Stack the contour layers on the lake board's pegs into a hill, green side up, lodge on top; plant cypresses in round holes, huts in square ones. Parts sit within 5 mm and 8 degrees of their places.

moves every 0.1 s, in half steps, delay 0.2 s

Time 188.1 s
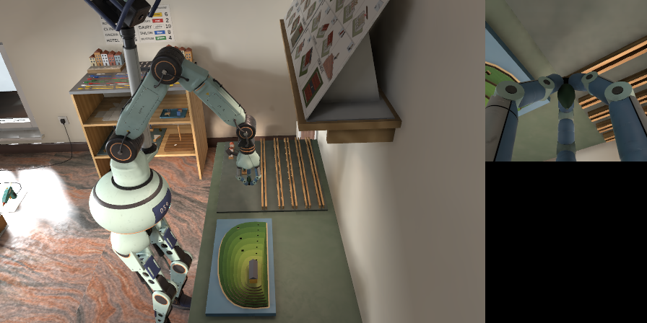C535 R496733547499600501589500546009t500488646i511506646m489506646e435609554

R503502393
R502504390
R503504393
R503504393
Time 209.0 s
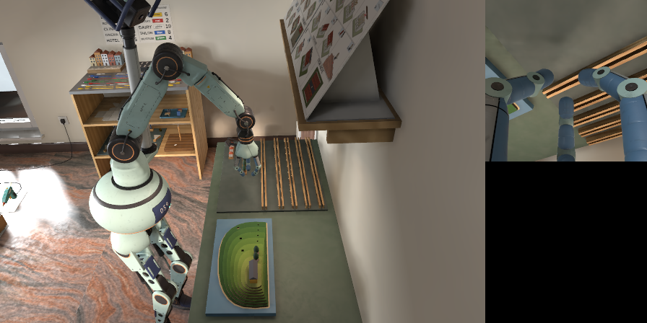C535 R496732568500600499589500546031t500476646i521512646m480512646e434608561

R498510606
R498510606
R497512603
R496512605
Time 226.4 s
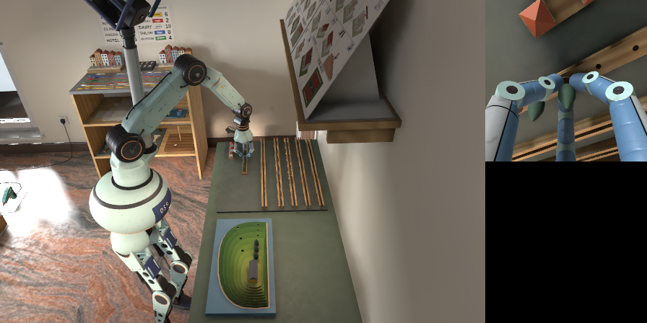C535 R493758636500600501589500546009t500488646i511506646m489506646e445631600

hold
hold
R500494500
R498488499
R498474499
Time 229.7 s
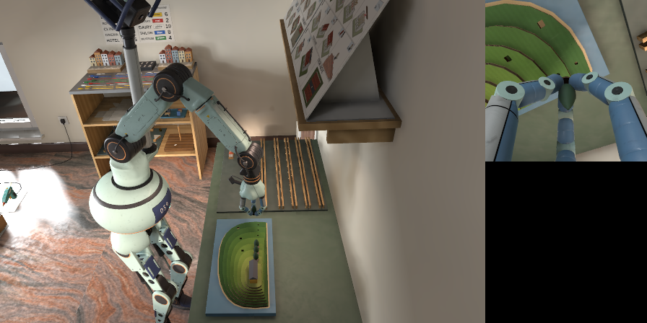C535 R499741507500600501589499546009t500488646i511506647m489506647e441619532

R504518442
R502514462
R501508479
hold
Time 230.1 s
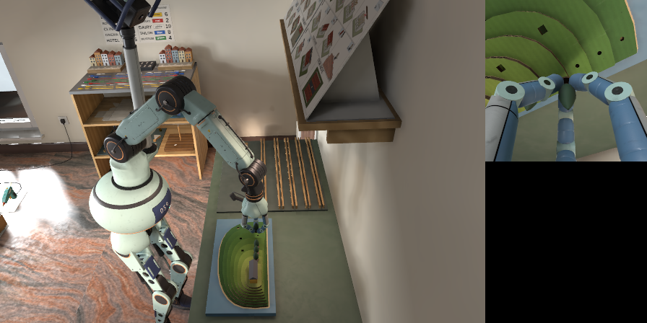C535 R499744492500600501589500546009t500488646i511506647m489506647e443624525

R501500498498500499500
R500500500
hold
hold
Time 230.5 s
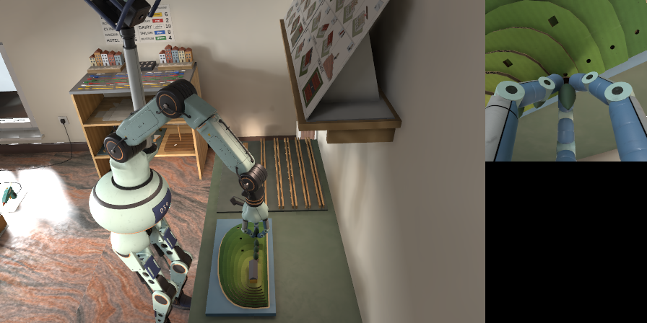C535 R500745489500600500589500546009t500488646i511506647m489506647e444625524

R500502500
R500506500
R503510499
R503510499
R501510498
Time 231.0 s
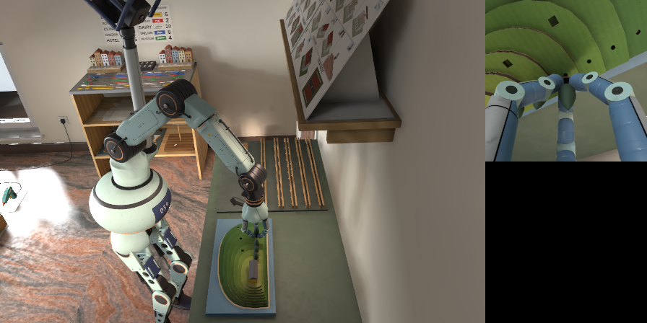C535 R499746489501600500589500546009t500488646i511506647m489506647e444626524

R501510498
R501512498
R500512500
R500510500
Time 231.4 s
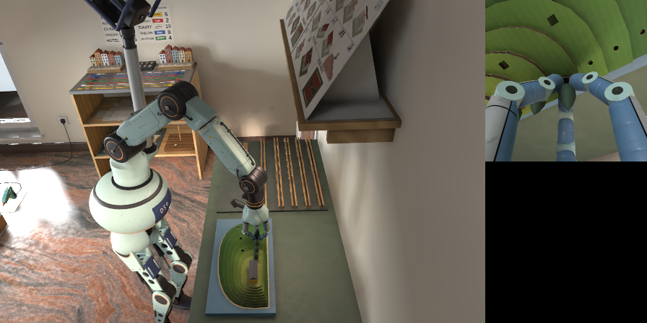C535 R500748489501600500589500546009t500488646i511506647m489506647e445627523

R500510500
R500510500
R500508500
R500504500
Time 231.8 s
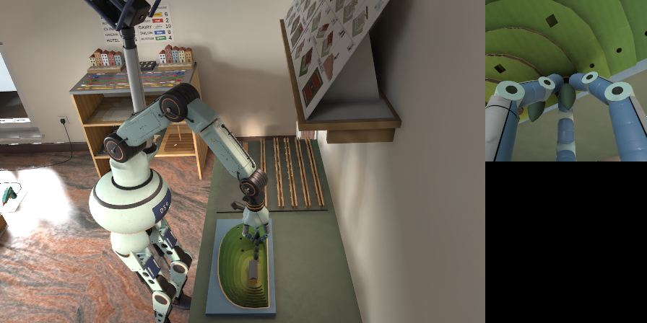C535 R500751489501600500589500546009t500488646i511506647m489506647e446628523

R500502500
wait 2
Rt500503499i494498497m507498497
Rt500501500i499500500m501500500
Rt500498500i502501500m498501500
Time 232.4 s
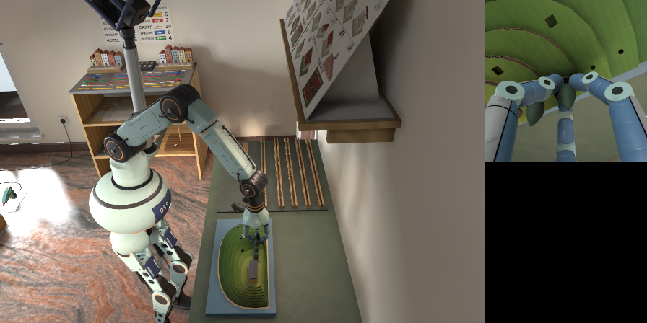C535 R500752489501600500589499546009t500488646i511506646m489506647e446629522

Rt500496500i504502500m496502500
hold
hold
hold
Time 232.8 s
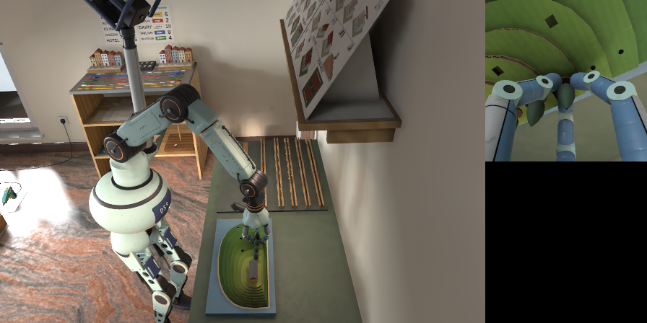C535 R500752489501600500589499546013t500485646i513507646m487507646e446629522

Rt500499500i502501501m498501501
R500500500t500488500i511507500m489507500
R500496500t500487500i513508500m487508500
R500486500t500491501i513508500m487508500
R500472500i504502500m496503500
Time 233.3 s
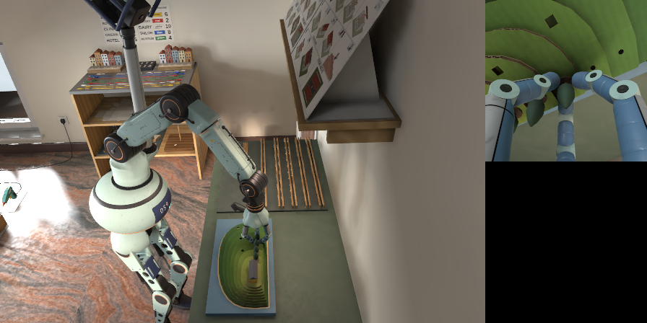C535 R500752489501600500589500546020t500482646i516509646m484509646e446629522

R500460504i499499500m501500500
R500450512m503498500
R500448532
R496456558
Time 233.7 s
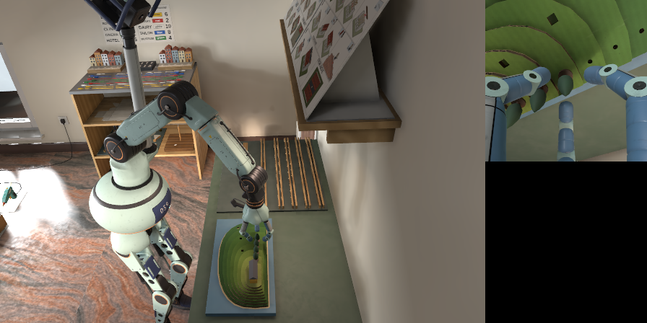C535 R500746489501600500589499546042t500472647i526515646m474515646e444626524

R493468582
R493478598
R494484605502500501500
R494488608
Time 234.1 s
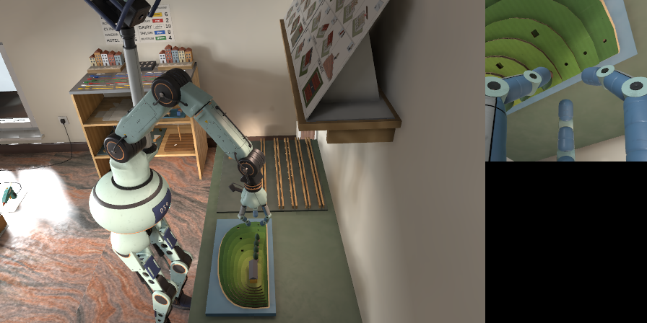C535 R499737501501600499589499546039t500472647i524514646m476514646e440618532

R495492611t500503499i499499500m502499500
R495496611t500506498i494497498m506497498
R493498610t500502499i499500500m501500500
R493498610t500504499i495498499m505498499
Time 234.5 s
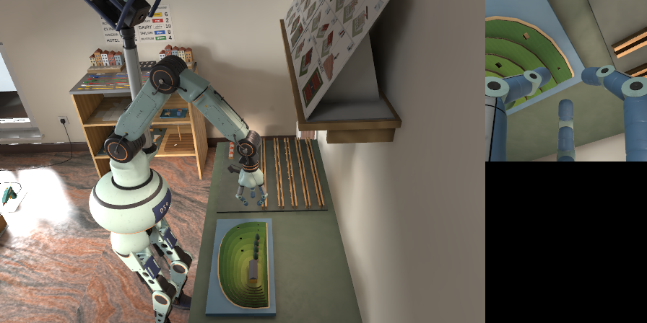C535 R498734525501600499589500546038t500473647i524513646m476513646e437612543

R493500610t500499501i501500501m500500501
R493500610t500503500i496498499m504497499
R494502608t500498501i502501501m498501501
R494506608t500499501i501500501m499501501
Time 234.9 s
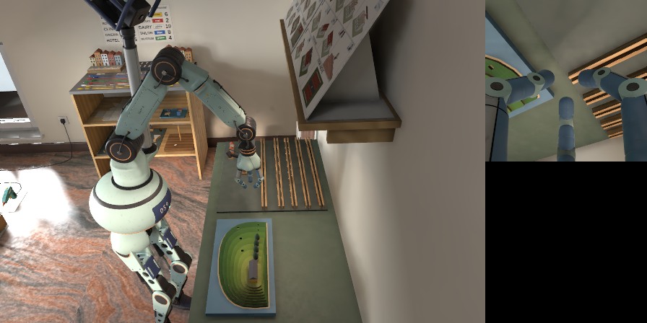C535 R497734549501600499589500546029t500477646i520512645m481512646e435609554

R493508610
R493508610
R494510608
R494514608
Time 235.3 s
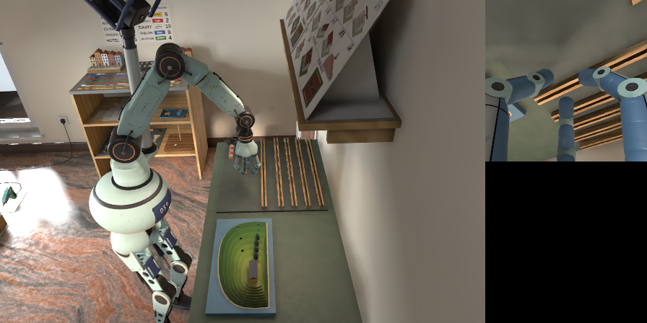C535 R495735574501600499589500546032t500476647i521512646m480512647e435609565

R493518610
R492522607
R494528605
R496534597
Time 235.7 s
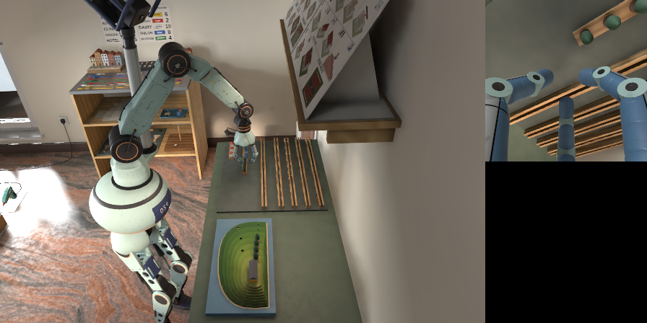C535 R494738598501600499589500546032t500476647i521512647m480512647e437612576

R497538584
R496540565
R496534542
R498524522502500501500
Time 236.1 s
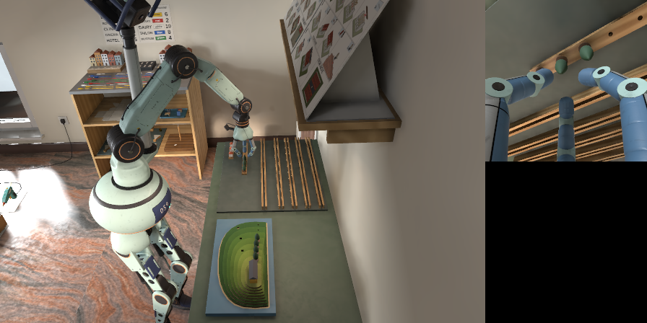C535 R493745619500600499589500546032t500476647i521512647m480512647e441619589

R501514510
R501506503
hold
hold
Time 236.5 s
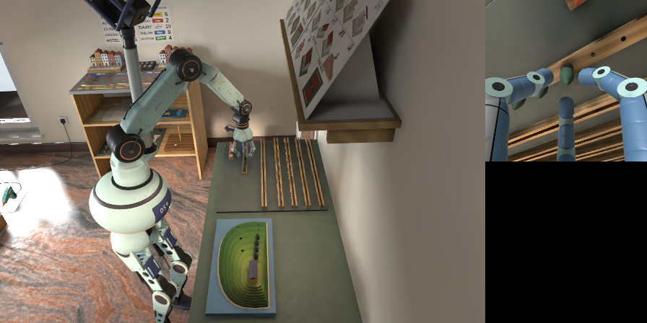C535 R493751626500600500589500546032t500476647i521512647m480512647e443624593

R498508499
R498518499
R500526500
R500530500
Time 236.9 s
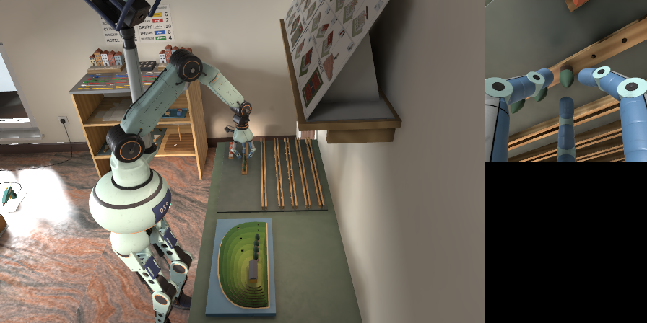C535 R492752626500600500589500546032t500476647i521512647m480512647e443624594

R500526500
R500518500
hold
hold
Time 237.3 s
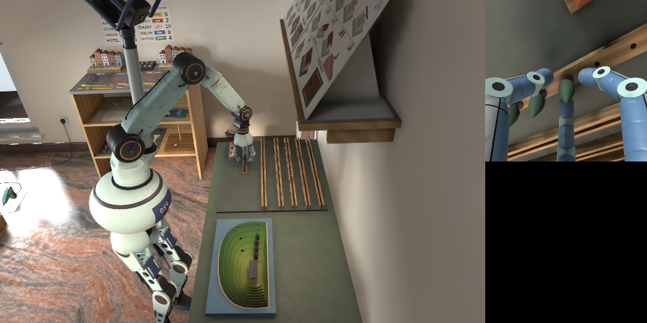C535 R492758626500600500589500546032t500476647i521512647m480512647e445628595

Rt500506500i496498500m504497500
hold
Rt500506500i496498500m505497500
Rt500506500i495498500m505497500
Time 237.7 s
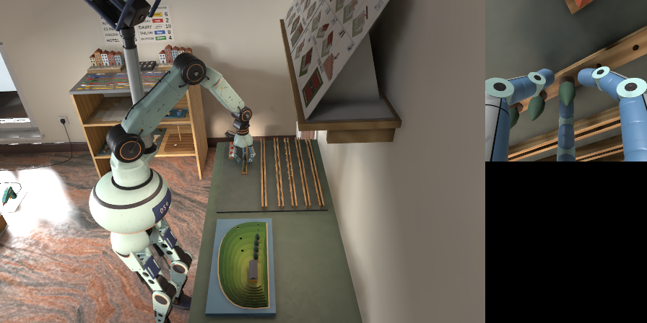C535 R492758626500600500589500546028t500479647i520511647m481511647e446628595

Rt500506500i496498500m505497500
Rt500506500i496498500m505497500
Rt500506500i495497500m505497500
Rt500506500m505497500
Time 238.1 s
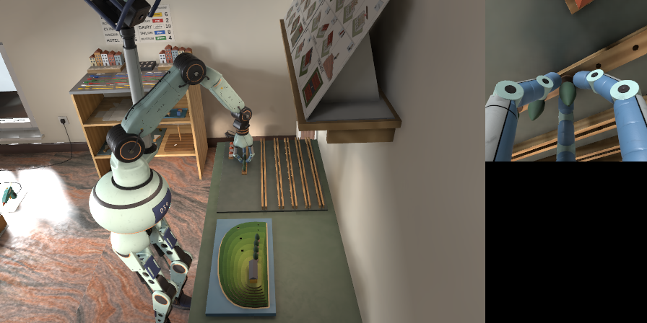C535 R492758626500600500589500546015t500486647i515509647m487508647e446628595

Rt500503499i498499499m503498499
R500502500t500505496i494497496m507496495
Rt500508494i490494493m512493492
R500500500t500509494i489493493m513493492
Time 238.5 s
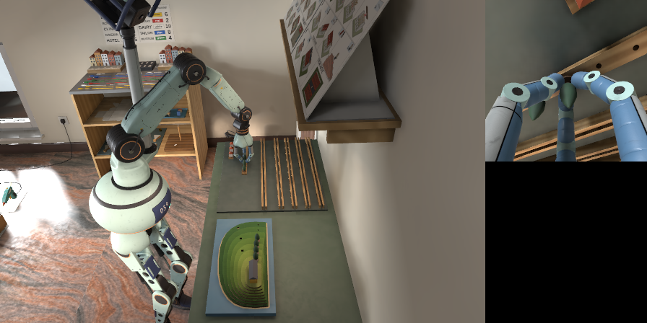C535 R492758626500600500589500546011t500489648i513508647m488507648e446628595

Rt500509496m512493493
Rt500508496
Rt500507497i491496496m510495495
Rt500505498i493497497m508496496
